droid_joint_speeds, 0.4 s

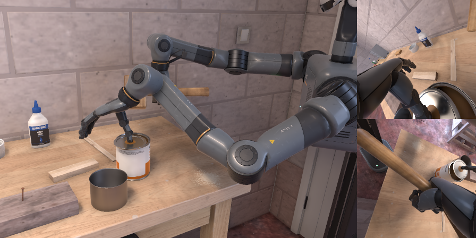R joints 84 20 -45 44 -111 103 105, 628 -18 159, 22 -52 -82, -29 77 -56, 0, tips 37 64 102, 25 42 64, 6 40 65, -13 38 60. L joints 46 40 -23 90 29 -84 34, 711 274 133, 5 8 -100, -99 -10 -6, 96, tips 17 20 118, 30 -114 119, 6 -114 120, -19 -114 117. Torso joints 631. Camera 309 1091 551, 21 -91 -37, -97 -24 5

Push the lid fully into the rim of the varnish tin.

[0.00, 0.00, 0.00, 0.00, 0.00, 0.00, 0.00, 1.00, 0.000, 0.000, 0.000, 0.000, 0.000, 0.000, 0.000, 0.000, 0.000, 0.000, 0.000, 0.000, -0.01, 0.02, 0.02, -0.01, 0.02, 0.02, -0.03, 0.00, 0.000, 0.000, 0.000, 0.000, 0.000, 0.000, 0.000, 0.000, 0.000, 0.000, 0.000, 0.000, 0.000]
